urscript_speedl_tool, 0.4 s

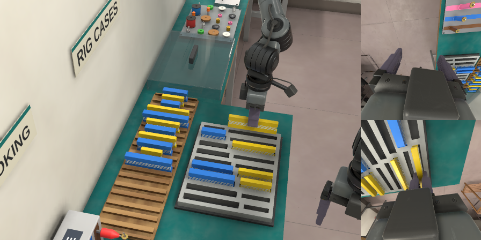R 215 873 1025, 0 100 0, 22 0 97, 11. L 321 725 546, 0 100 0, -88 0 48, 94. Base. Camera 953, 1 65 76, 100 -1 0

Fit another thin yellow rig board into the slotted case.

speedl(in_tool([-0.009, 0.006, 0.036, 0.00, 0.00, 0.00]), a=5) # right
rq_move(255) # right
speedl(in_tool([0.000, 0.000, 0.000, 0.00, 0.00, 0.00]), a=5) # left
rq_move(0) # left
set_base([0.000, 0.000, 0.000])
